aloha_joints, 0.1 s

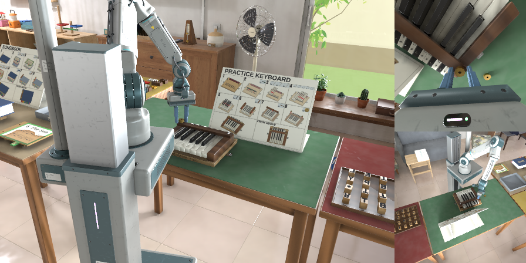R joints -25 41 -48 132 61 33 81, 412 -98 856, 0 0 -100, -47 88 0, 31. Torso joints 541. Base. Camera -880 -396 1431, 89 16 -43, 18 -98 2
[-0.437, 0.713, -0.830, 2.306, 1.062, 0.582, 1.418, 0.28, 0.541, 0.000, 0.000, 0.000]

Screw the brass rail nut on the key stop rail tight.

[-0.360, 0.663, -0.736, 2.303, 0.961, 0.529, 0.995, 0.28, 0.539, 0.000, 0.000, -0.001]
